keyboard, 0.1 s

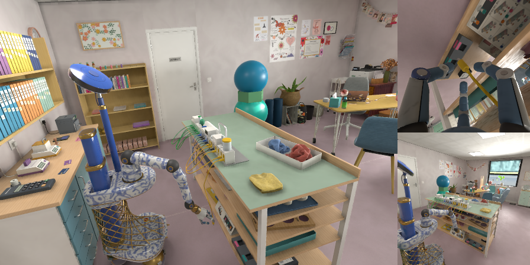R -12 1263 1328, 59 79 15, 75 -61 27, 44, tips 0 -30 147, 26 15 146, -26 15 147. Base. Camera 1660, -3 36 93, 100 8 0

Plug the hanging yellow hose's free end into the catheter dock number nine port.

> x1
